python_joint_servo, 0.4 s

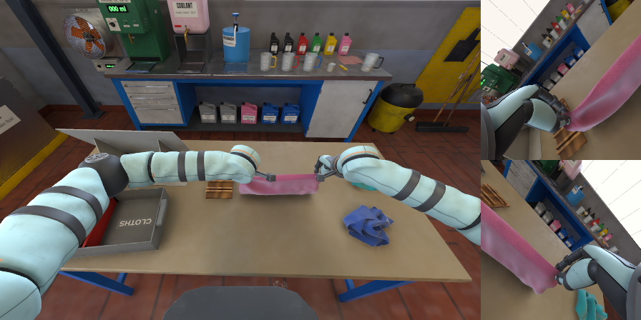R joints 35 64 -41 117 60 -82 82, 475 -267 1020, 5 0 -100, 100 -1 5, 0, tips 11 42 101, 19 45 105, 2 40 102. L joints 70 26 -74 99 64 -103 120, 475 -16 1020, 4 0 -100, -100 0 -4, 0, tips 13 -34 104, 18 -45 105, 3 -40 104. Torso joints 373. Base. Head 0 45. Camera 86 -2 1505, 69 0 -72, 0 -100 0
right.servo_j([0.605, 1.112, -0.724, 2.040, 1.042, -1.427, 1.423])
right.gripper.move(0.000)
right.move_thumb(0.011, 0.042, 0.101)
right.move_index(0.019, 0.045, 0.105)
right.move_middle(0.002, 0.040, 0.102)
left.servo_j([1.215, 0.447, -1.287, 1.733, 1.123, -1.804, 2.095])
left.gripper.move(0.000)
left.move_thumb(0.013, -0.034, 0.104)
left.move_index(0.018, -0.045, 0.105)
left.move_middle(0.003, -0.040, 0.104)
torso.move(0.373)
base.move(0.000, 0.000, 0.000)
head.move(0.002, 0.785)

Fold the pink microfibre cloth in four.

right.servo_j([0.457, 1.131, -0.727, 2.151, 0.866, -1.383, 1.496])
right.move_thumb(0.017, 0.067, 0.085)
right.move_index(0.015, 0.021, 0.091)
right.move_middle(0.004, 0.034, 0.099)
left.servo_j([1.138, 0.433, -1.352, 1.835, 1.034, -1.885, 2.232])
left.move_thumb(0.018, -0.068, 0.083)
left.move_index(0.016, -0.022, 0.092)
left.move_middle(0.005, -0.029, 0.097)
